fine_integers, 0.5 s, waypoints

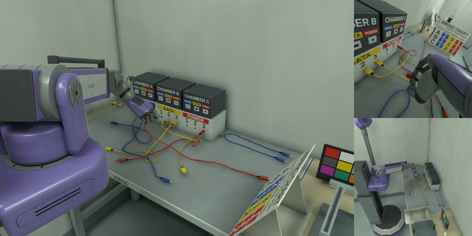R 551 257 861, 29 6 -96, 22 -97 0, 0, tips 18 36 104, 20 58 103, 7 33 70, -8 29 64, -17 31 57. Base. Camera -117 -579 1423, 63 63 -46, 70 -71 -2
55127,25673,86079,-30578,-3475,-4600,0,1765,3609,10443,2015,5782,10282,670,3279,7022,-796,2916,6435,-1716,3105,5667,0,0,0

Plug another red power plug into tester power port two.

60231,25242,84210,-30035,-4813,-5183,57,1970,4312,9941,2015,5182,9981,668,3280,7011,-860,2952,6337,-1598,3109,5790,2,-7,1
